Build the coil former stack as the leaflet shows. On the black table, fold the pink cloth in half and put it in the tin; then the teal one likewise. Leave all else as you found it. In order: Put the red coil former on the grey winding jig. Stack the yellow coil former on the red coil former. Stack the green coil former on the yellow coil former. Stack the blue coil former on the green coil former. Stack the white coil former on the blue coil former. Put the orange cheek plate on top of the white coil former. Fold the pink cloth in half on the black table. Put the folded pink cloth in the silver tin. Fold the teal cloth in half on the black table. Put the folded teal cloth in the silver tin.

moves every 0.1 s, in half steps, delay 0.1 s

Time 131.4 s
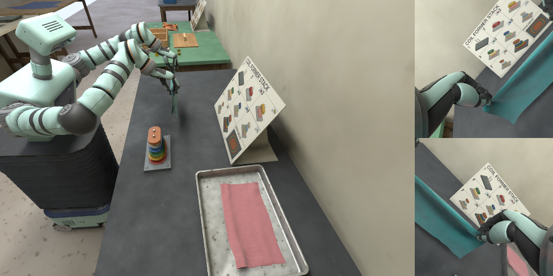C543 R463599428510600501599490508000t513540604i518550606m504554605e408583361 L458599480510600501401510492000t511464605i518457606m503457606e392581538

hold
hold
B500497500
B501492501
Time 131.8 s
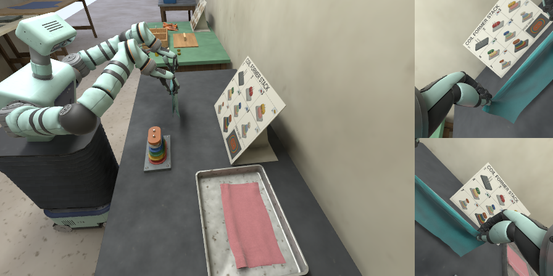C543 R463599428510600501599490508000t513540604i518550606m504554605e408583361 L458599480510600501401510492000t511464605i518457606m503457606e392581538

B503485501
B504478502
B505471502
L498500496 B507464503
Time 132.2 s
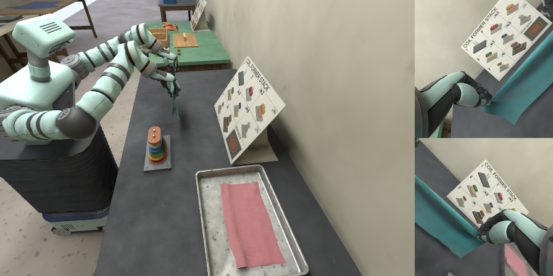C543 R465599422510600501599490509000t513540604i518550606m504554605e410583355 L460599474510600501401510492000t511464605i518457606m503457606e393581532

B508458503
B508454503
B509449504
B510444505
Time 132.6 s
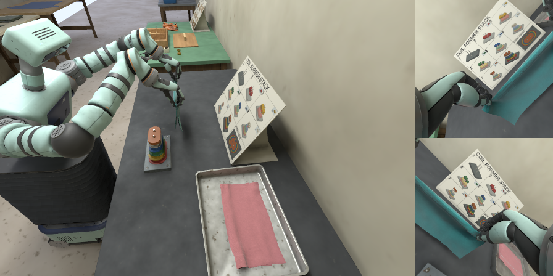C543 R470599404510600501599490510000t513540604i518550606m504554605e415583338 L465599456510600501401510491000t511464605i518457606m503457606e397581516

B511440505
B511437504
B512434505
B512432505
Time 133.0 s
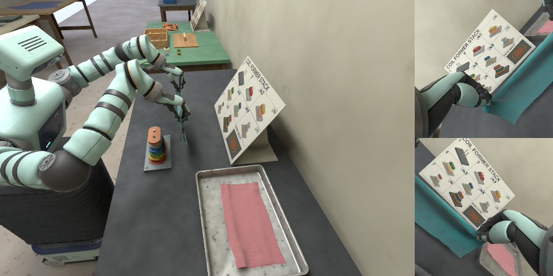C543 R477599380510600501599490511000t513540604i518550606m504554605e423583314 L471599432510600501401510489000t511464605i518457606m503457606e402581491

B512431505
B513430505
B513430505
B512432505
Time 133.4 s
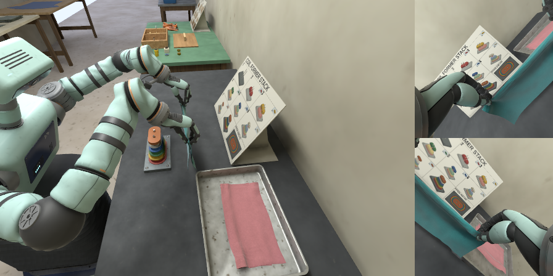C543 R486599353510599501599490513000t513540604i518550606m504554605e433583286 L479599404510599501401510488000t511464605i518457606m503457606e409581463

R498500500 B512433505
B512435505
B511438505
B511441504
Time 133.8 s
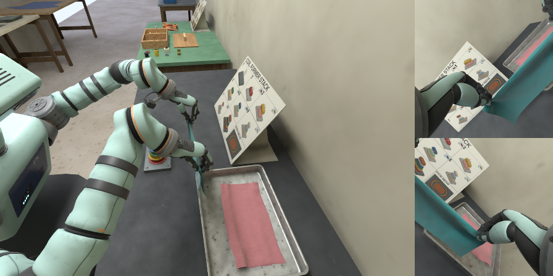C543 R495599326510600502598490514000t513540604i518550606m504554605e443583259 L487599378510600502401510486000t511464605i518457606m503457606e417581435

B510445504
B509450504
B508455504
B507461503
